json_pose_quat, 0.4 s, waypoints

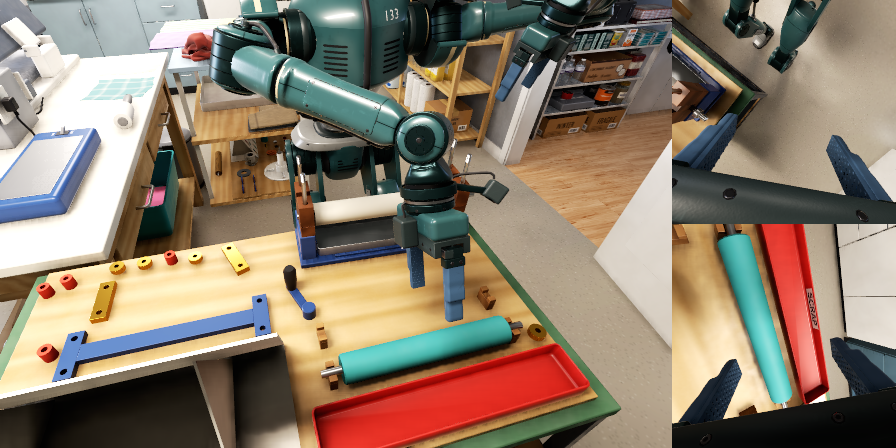R 668 -63 153, 45 0 -89, 89 0 45, 94. L 318 263 277, -23 -12 -97, -45 89 0, 94. Base. Camera 934 -265 548, -73 18 -66, 25 97 -1
{"right": {"position": [0.668, -0.063, 0.153], "rotation": [0.163, 0.688, 0.688, 0.165], "gripper": 0.094}, "left": {"position": [0.318, 0.263, 0.277], "rotation": [0.125, 0.230, -0.965, 0.030], "gripper": 0.094}, "base": [0.000, 0.000, 0.000]}

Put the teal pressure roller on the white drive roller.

{"right": {"position": [0.669, -0.064, 0.153], "rotation": [0.163, 0.688, 0.687, 0.166], "gripper": 0.055}, "left": {"position": [0.319, 0.263, 0.277], "rotation": [0.128, 0.233, -0.963, 0.033]}}
